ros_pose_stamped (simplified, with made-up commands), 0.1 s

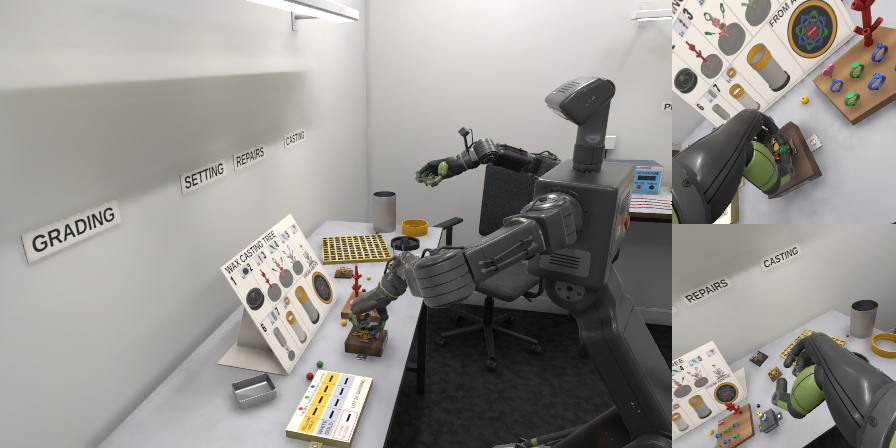R 508 -96 320, 28 77 -57, 94 -35 -1, 8, tips 18 30 106, 18 64 107, 6 43 74, -10 40 66, -21 39 59. L 420 350 32, -2 4 -100, -93 -36 0, 2, tips 18 -34 106, 19 -58 108, 6 -44 66, -10 -42 58, -22 -40 53. Base. Camera -196 1240 697, 59 -74 -32, -79 -61 -3
right_pose: {position: {x: 0.5080, y: -0.0959, z: 0.3199}, orientation: {x: -0.729, y: -0.505, z: -0.378, w: 0.265}}
right_gripper: {position: 0.0081}
right_thumb: {thumb_x: 0.0178, thumb_y: 0.0303, thumb_z: 0.1063}
right_index: {index_x: 0.0179, index_y: 0.0637, index_z: 0.1075}
right_middle: {middle_x: 0.0059, middle_y: 0.0431, middle_z: 0.0737}
right_ring: {ring_x: -0.0098, ring_y: 0.0404, ring_z: 0.0661}
right_little: {little_x: -0.0213, little_y: 0.0394, little_z: 0.0593}
left_pose: {position: {x: 0.4199, y: 0.3501, z: 0.0322}, orientation: {x: -0.824, y: 0.566, z: 0.018, w: 0.011}}
left_gripper: {position: 0.0024}
left_thumb: {thumb_x: 0.0178, thumb_y: -0.0335, thumb_z: 0.1061}
left_index: {index_x: 0.0187, index_y: -0.0581, index_z: 0.1081}
left_middle: {middle_x: 0.0063, middle_y: -0.0438, middle_z: 0.0660}
left_ring: {ring_x: -0.0101, ring_y: -0.0420, ring_z: 0.0585}
left_little: {little_x: -0.0216, little_y: -0.0403, little_z: 0.0534}
base: {forward: 0.0000, left: 0.0000, turn_left: 0.000}

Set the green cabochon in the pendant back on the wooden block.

right_pose: {position: {x: 0.5083, y: -0.0961, z: 0.3197}, orientation: {x: -0.729, y: -0.505, z: -0.377, w: 0.265}}
right_index: {index_x: 0.0178, index_y: 0.0634, index_z: 0.1074}
right_middle: {middle_x: 0.0058, middle_y: 0.0433, middle_z: 0.0740}
right_ring: {ring_x: -0.0098, ring_y: 0.0405, ring_z: 0.0662}
right_little: {little_x: -0.0211, little_y: 0.0393, little_z: 0.0593}
left_pose: {position: {x: 0.4209, y: 0.3480, z: 0.0308}, orientation: {x: -0.824, y: 0.566, z: 0.018, w: 0.011}}
left_gripper: {position: 0.0000}
left_thumb: {thumb_x: 0.0178, thumb_y: -0.0350, thumb_z: 0.1052}
left_index: {index_x: 0.0190, index_y: -0.0545, index_z: 0.1061}
left_middle: {middle_x: 0.0063, middle_y: -0.0439, middle_z: 0.0659}
left_ring: {ring_x: -0.0102, ring_y: -0.0422, ring_z: 0.0582}
left_little: {little_x: -0.0211, little_y: -0.0402, little_z: 0.0534}
